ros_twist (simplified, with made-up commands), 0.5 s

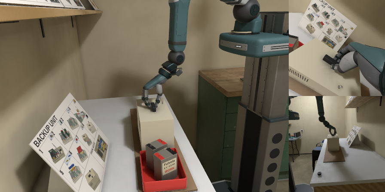R 541 68 186, 6 18 -98, 99 -14 3, 11, tips 16 34 124, 21 59 126, 4 60 125. Camera 785 1007 587, -20 -92 -35, -97 23 -5

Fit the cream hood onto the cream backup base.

twist: {linear: {x: -0.001, y: -0.002, z: -0.001}, angular: {x: 0.00, y: 0.00, z: 0.00}}
gripper: {position: 0.018}
thumb: {thumb_x: -0.005, thumb_y: -0.046, thumb_z: 0.013}
index: {index_x: 0.000, index_y: 0.035, index_z: 0.010}
middle: {middle_x: -0.001, middle_y: 0.022, middle_z: 0.006}
